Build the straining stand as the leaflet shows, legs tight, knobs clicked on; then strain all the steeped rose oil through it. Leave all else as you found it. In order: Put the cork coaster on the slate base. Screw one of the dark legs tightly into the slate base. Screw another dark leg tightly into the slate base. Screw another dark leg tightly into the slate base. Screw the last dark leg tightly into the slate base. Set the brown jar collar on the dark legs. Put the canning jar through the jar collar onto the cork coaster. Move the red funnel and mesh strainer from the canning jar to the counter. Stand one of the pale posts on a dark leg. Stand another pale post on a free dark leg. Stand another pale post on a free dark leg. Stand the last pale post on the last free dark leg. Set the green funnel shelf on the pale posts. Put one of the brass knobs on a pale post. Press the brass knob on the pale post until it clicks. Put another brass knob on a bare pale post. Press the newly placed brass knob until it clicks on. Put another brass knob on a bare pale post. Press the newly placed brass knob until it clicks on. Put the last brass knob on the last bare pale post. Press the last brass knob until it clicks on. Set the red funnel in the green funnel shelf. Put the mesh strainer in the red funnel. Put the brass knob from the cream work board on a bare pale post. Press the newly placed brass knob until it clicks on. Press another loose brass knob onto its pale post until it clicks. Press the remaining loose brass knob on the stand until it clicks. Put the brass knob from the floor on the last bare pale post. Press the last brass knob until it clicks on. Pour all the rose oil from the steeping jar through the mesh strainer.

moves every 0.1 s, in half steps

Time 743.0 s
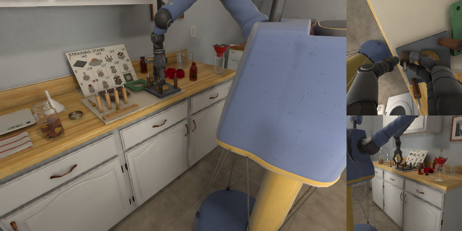C531 R473606512499600500468500595023t500476676i515522677m485522678e554464566

Rt500504500
R501498498500504500500t500499500i500496500m500496500
R501498498500506500500t500499500
R500498497500508500500i500500501m500496500
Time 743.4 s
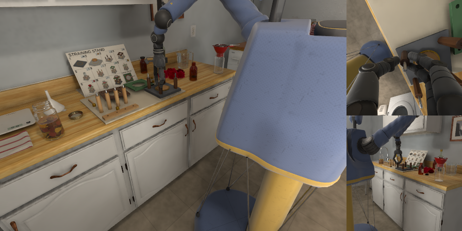C531 R473606512499600499471500596018t500478677i515518678m485518678e554465566

R500498497500514500500i500502500m500496500
R501498496500526500500i500500501m500501500
R500498497500556500500t500511496i500492497m500494497e497512508
R498498496500584500500t500519493i500485495m500488495
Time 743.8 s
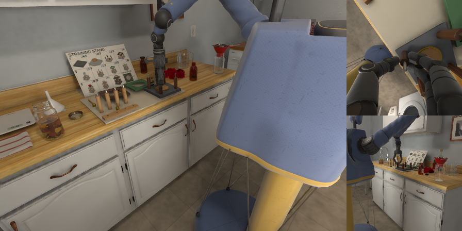C531 R473606512499600499493500600016t500478676i515518678m485516678e554466567

R498498496501598498500t500521491i500484493m500484494
R498498499500600500500t500522490i500483493m500483493e497522518
R498498499500602500500t500524488i500482492m500481492
R500496500500602500500t500527486i500480491m500479490
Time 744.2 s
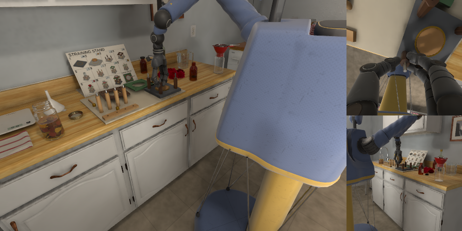C531 R473606512499600500560500580012t500481676i515515677m485515677e553470570

R499496502500600500500e500522517
R499496502500600500500
R500496500500602500500t500526487e501520516
R499496502500602500500
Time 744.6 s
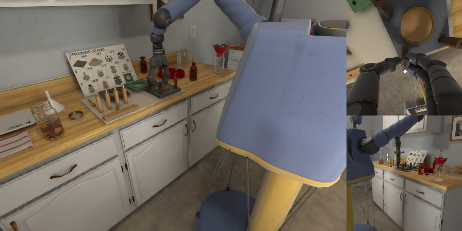C531 R472606512499600500598501520011t500481675i515515677m485515677e553474573

R502496501500602500500e502520517
R502496501500600500500
R502496501500600500500e502520517
R502496501500602500500
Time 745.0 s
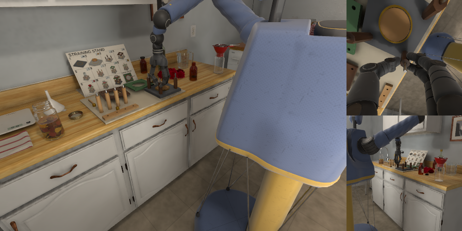C531 R472606512500600500586500450011t500481675i515515677m485515677e553478576

R502496501500602500500e504518515
R502496501500600500500
R504496501500600500500e502518514
R504496501500602500500
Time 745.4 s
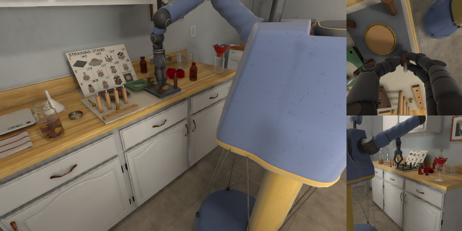C531 R473606513500600500531500405011t500482675i515515677m485515677e553482579

R503496500500602500500e503518512
R503496500500602500500
R503496500500602500500e502518511
R503496500500598500500
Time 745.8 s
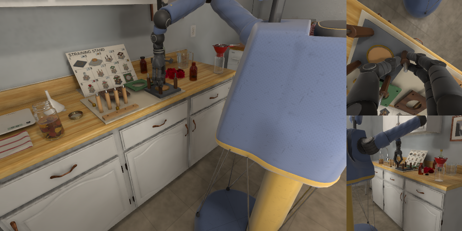C531 R473606513499600500459499409011t500482675i515515677m485515677e553485581

R503496500500588500500
R503496500500576500500e500512507
R501496498500562500500
R501496498500550500500
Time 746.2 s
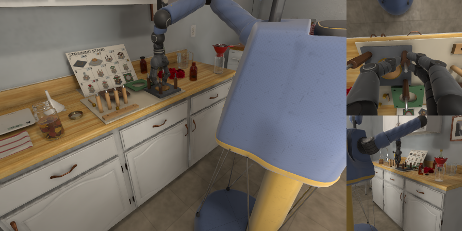C531 R473606512499600500417499444011t500482675i515515677m485515677e552488582

R501496498500540500500
R501496498501530498500
R501496498501518498500
hold
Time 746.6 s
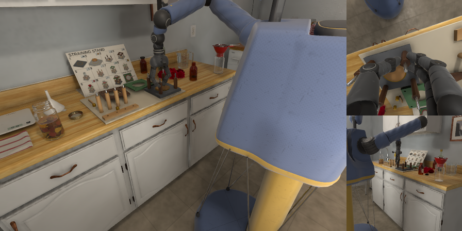C531 R474606512500600500407500464011t500482675i515515677m485515677e552489583

hold
hold
hold
hold
R501496498502518501500e504498501
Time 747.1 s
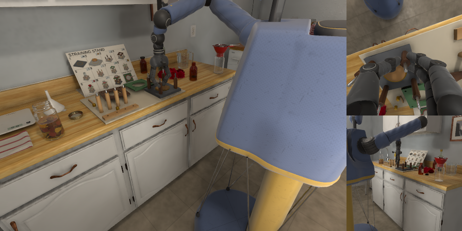C531 R474606512500600500406499465011t500482675i515515677m485515677e552489583

R501496498500534500500
R501496498500528500500
hold
hold
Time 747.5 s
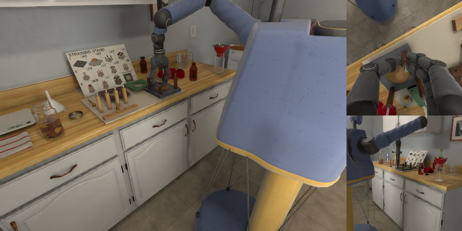C531 R474606512499600500402499480011t500482675i515515677m485515677e552490583

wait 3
Rt500513494i500490496m500488495
Rt500499500i500499500m500499500e503484492
Rt500498500i500501500m500501500
Rt500498500i500503500m500503500
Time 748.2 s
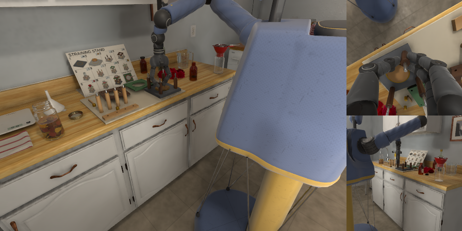C531 R474606512499600500402499480015t500479676i515517678m485517678e552487582

R503496500t500497500i500503500m500504500
Rt500492500i500510500m500510500
Rt500492501i500511500m500511500
R500498497i500511500m500508501
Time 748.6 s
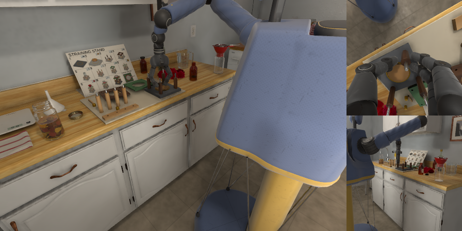C531 R474606513499600500402499480032t500472676i515527678m485527677e553487582

Ri500505500
Ri500501500
Ri500498500
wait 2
R501478496t500491500i500508500m500508499
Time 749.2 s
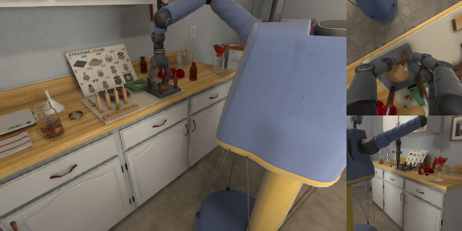C531 R474606513499600500402499480035t500471676i515529678m485529678e553487582

R501460496t500482500i500517500m500517499
R500450497500498500500t500475500i500524500m500524500e518474493
R494448501500496500500t500473500i500527500m500527500e517468488
R473444510500486500500t500472500i500528500m500528500e513446470
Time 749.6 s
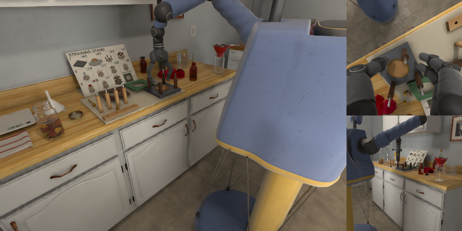C531 R473597513499600500402499479081t500447677i515550678m485551678e556482580

R447444517500476500500t500471500i500529500m500528500e499442459
R413460512500474500500t500473500i500529500m500527500e462464454
R385486503500476500500t500473496i500528496m500528496e426494452
R372512494500482500500t500481495i500521495m500521495e404514448
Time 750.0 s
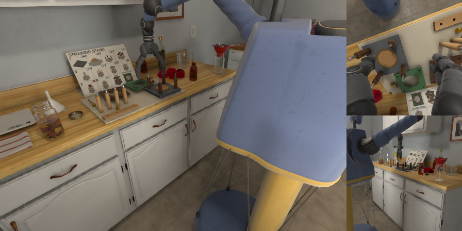C531 R457589515500600499407499463151t500412677i515586678m485585678e549473570

R370528490500486500500t500488496e400524447
R377536490500488503500e401532448
R382540494502488504500e404550458
R384546500500488503500
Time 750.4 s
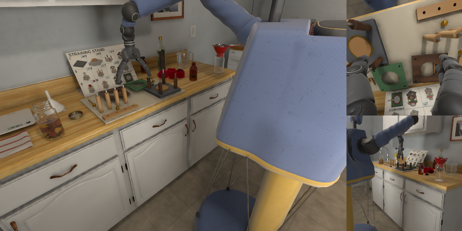C531 R430596514501600498411500454152t500400673i515598674m485597674e528479559

R384554508500488503500
R389556514500490503500
R401554518502490504500e423552449
R418546519502490504500
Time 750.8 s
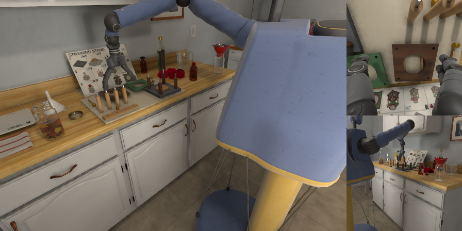C531 R410606516501600498415500447152t500400673i515598674m485597674e511490548

R435538516502492504500
R452530514502494501500
R467522510502496501500
R482512504
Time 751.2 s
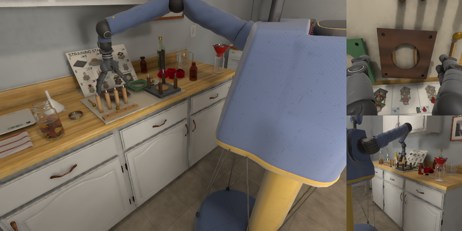C531 R396614520501600498418499442152t500400673i515598674m485597674e502497542

hold
hold
hold
hold
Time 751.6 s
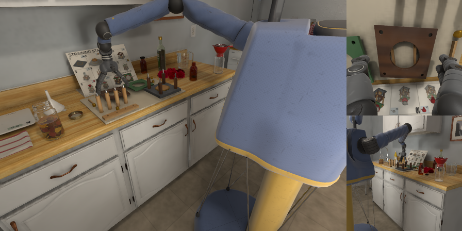C531 R395615520500600498418499442152t500400673i515598674m485597674e502497542

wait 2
R501500496
R501504496
R501508496
R501508496
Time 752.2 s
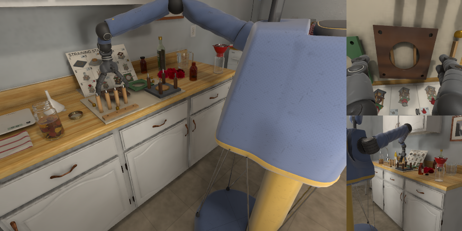C531 R395616520500600498418499442152t500400673i515598674m485597674e502498542

R502508494502498501500
R501508496
R501510496
R500510497
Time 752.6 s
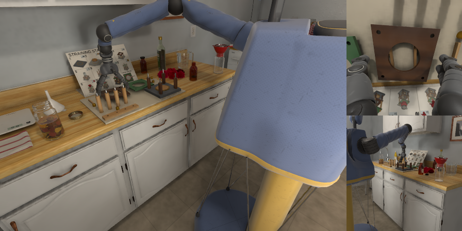C531 R395619520500600499419499441152t500400673i515598674m485597674e501499542

R502510497
R501510498
R502510497
R502510497
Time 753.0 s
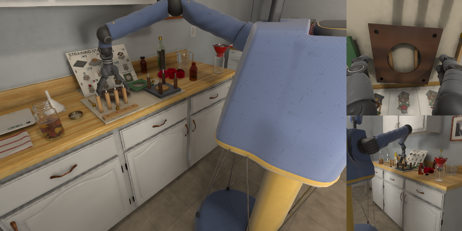C531 R395621520500600499419499441152t500400673i515598674m485597674e501501543

R502510497
R500506497e494508495
Re495504494
hold
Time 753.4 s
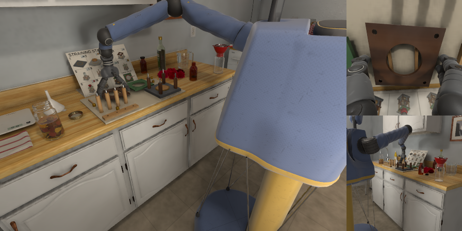C531 R395623520499600499419499442152t500400673i515598674m485597674e501501543

hold
Rt500504502i500498501
R501496498t500508504i500494503m500496502
R501494498
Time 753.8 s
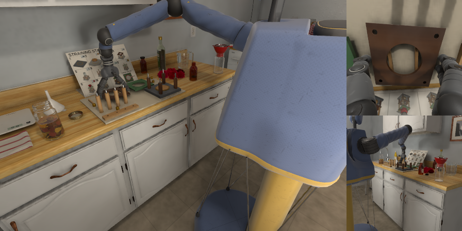C531 R395623520500600499419499441152t500405675i515595675m485596675e501501543

Rt500504502i500495503m500496502
Ri500496502m500497502
Ri500496502
Rt500502501i500495501m500497502
Rt500503501i500501500m500496502
Rt500499500i500501500m500496501
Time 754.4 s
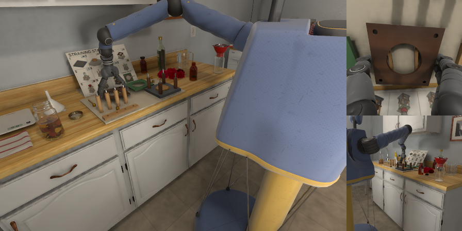C531 R395623520500600499419499441152t500408676i515591677m485591678e501501543

Rm500496501
Rt500505502i500493502m500495502
R501494496t500514505i500488504m500492503
R501480496t500520507i500484505m500488505
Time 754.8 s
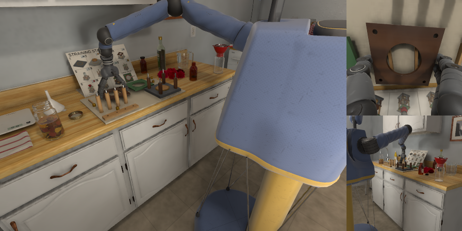C531 R395622520500600499419499441152t500409677i515589678m485589678e501501542

R502462497t500518506i500487504m500487504
R506448499i500486504
R513440500
R532426501500498500500e531456508
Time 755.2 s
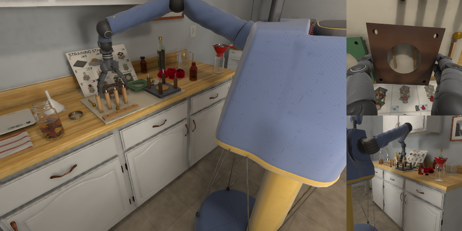C531 R397612520499600499419499441152t500409677i515588678m485589678e503496543

R556416505500496500500e550442523
R580412510500496500500e568436539
R596418515498496499500e578442549
R606428519498496499500e587448553
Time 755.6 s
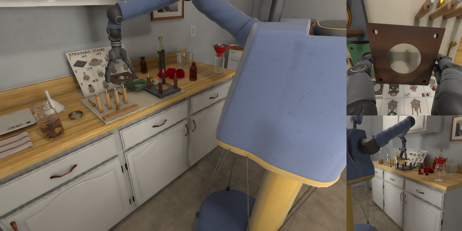C531 R414595523498600499421498439152t500409677i515588678m485589678e518482551

R610438520500496497500e590454553
R614448521500496497500e593462555
R619460525500496497500e597470558
R623476530500496497500e600480560
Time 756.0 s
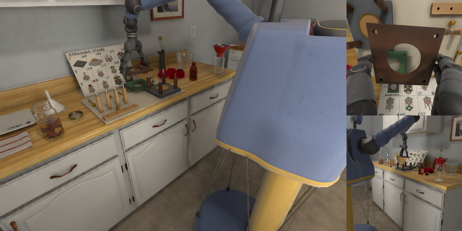C531 R438586529498600499423498437152t500409677i515588678m485589678e539473563

R622488532500496497500e598490559
R614502531500496497500e591500556
R603512530500496497500e581508551
R584518525e566512542
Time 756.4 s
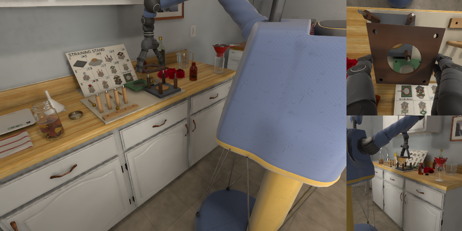C531 R460587536498600499425498434152t500409677i515588678m485589678e560472575

R567518521500498497500e552514534
R548514513e536512525
R533510510
R518504503
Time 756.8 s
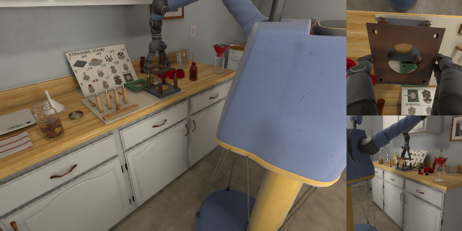C531 R469590540499600499425498434152t500409677i515588678m485589678e569474581

hold
hold
hold
hold
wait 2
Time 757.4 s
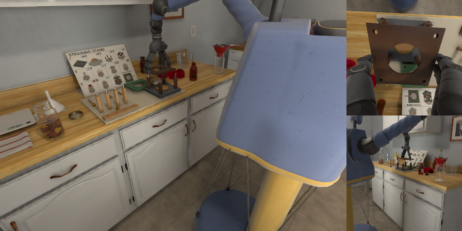C531 R470590540499600499425499434152t500409677i515588678m485589678e569474581

R504498495
R506500492
R508500489
R508500489502500501500
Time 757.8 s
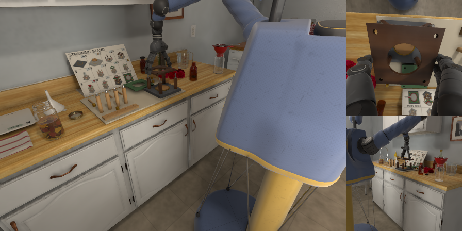C531 R471591539499600499425499434152t500409677i515588678m485589678e569474581

R508500489
R508498489
R507498488
R507500488
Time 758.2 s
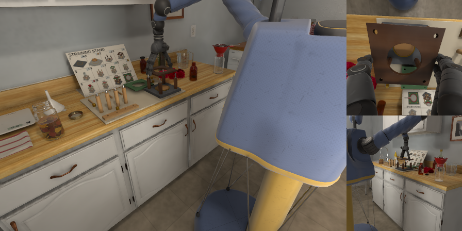C531 R472591537499600499425499434152t500409677i515588678m485589678e570474581

R508500489503500500500i500485504
R508500489
R508502489
R507504490
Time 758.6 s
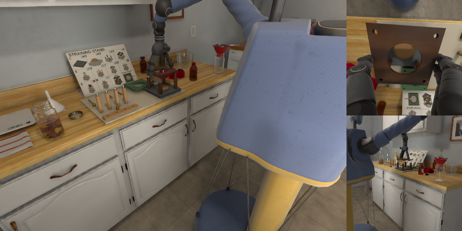C531 R474592535499600501425500434152t500409677i515588678m485588678e570474581

R505506494
R502508494
R501510496
R500510497
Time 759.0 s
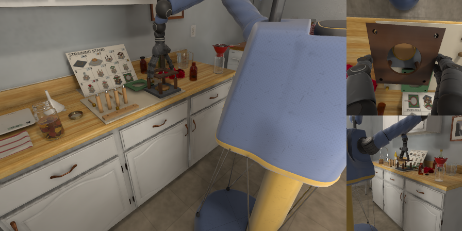C531 R474595535499600500425500434152t500409677i515588678m485588678e569475582

R501508498e499504502
R501508498
R501508496
R501510496
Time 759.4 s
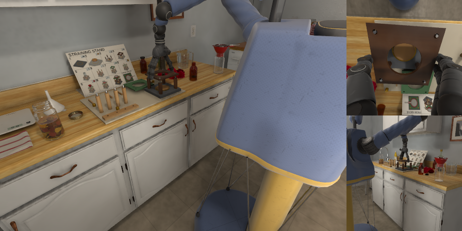C531 R474597535499600500425500434152t500409677i515588678m485589678e569476582

R500508497
R501508498
R501508498
R501508496
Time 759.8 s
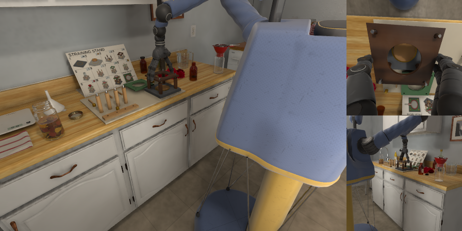C531 R474599535499600500425500434152t500409677i515588678m485589678e568477583

R501510496
R500510497
R501508498
R502506497
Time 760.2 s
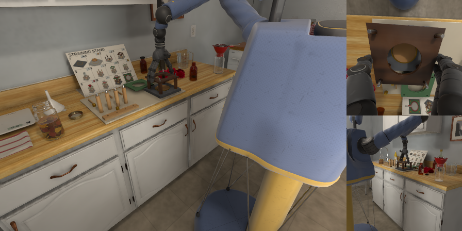C531 R474602535499600501425500434152t500409677i515588678m485589678e567479583

R501496496
hold
hold
R501498498
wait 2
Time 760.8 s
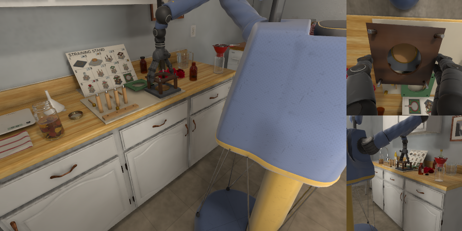C531 R474602535499600501425500434152t500409677i515589678m485589678e567479583

Rt500513504i500487504m500491503
Rt500505502i500495502m500496501
Rt500499500i500501500m500501500
Rt500498499i500502500m500502500
Rt500497498i500503499m500503499
Rt500496498i500504499m500504499
Rt500492495i500509495m500508495
Rt500494496
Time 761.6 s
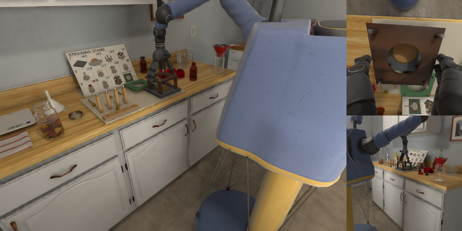C531 R474602535499600500425500434152t500403674i515594676m485594676e567479583

hold
hold
Rt500499500
hold
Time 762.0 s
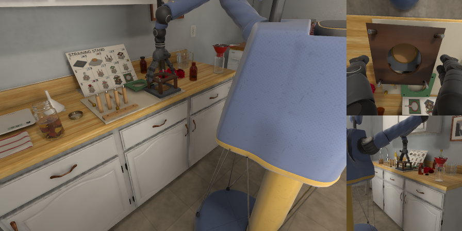C531 R474602535499600500425500434152t500399671i515600673m485599673e567479583

hold
hold
R501494496
R501472496
R501448496
